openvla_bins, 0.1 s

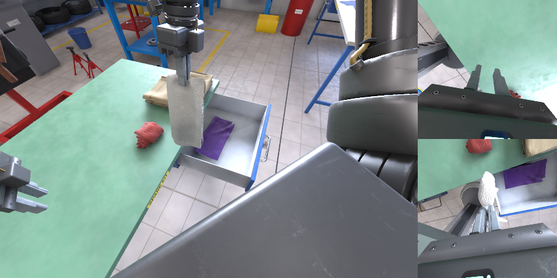R -64 -153 410, -7 68 73, 44 -64 63, 7. L -377 135 352, 0 59 81, -50 -70 51, 28. Base. Head -30 54. Camera 1365, 0 -59 -81

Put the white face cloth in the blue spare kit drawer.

128 128 128 128 128 128 9 128 128 128 128 128 128 65 128 128 128 128 128
